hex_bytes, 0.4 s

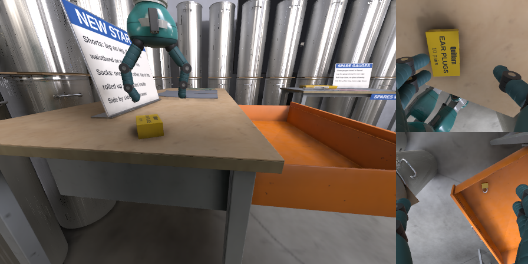R 401 -205 121, 0 100 0, -82 0 57, 126, tips 0 -75 146, 12 74 147, -12 74 147. L -82 27 322, 1 100 1, 95 -1 31, 79, tips 0 49 146, 12 -48 147, -12 -48 147. Base. Head 34 20. Camera 912, 0 34 94, 100 0 0

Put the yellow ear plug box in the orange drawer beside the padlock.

80080080080080080000080080080080080080080080080081C71E8047FD7FB7D35E2800800800800800800800800800800800800800800
